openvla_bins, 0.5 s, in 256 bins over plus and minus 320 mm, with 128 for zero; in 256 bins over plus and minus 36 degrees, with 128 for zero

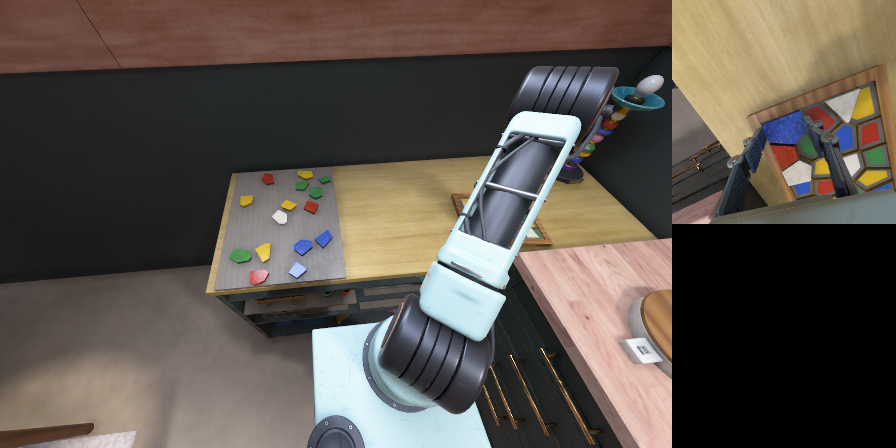R 502 8 827, -1 58 82, 14 -81 57, 65. Base. Head -6 54. Camera 1541, 0 -58 -81

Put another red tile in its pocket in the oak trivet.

128 127 126 128 128 128 147 128 128 128 128 128
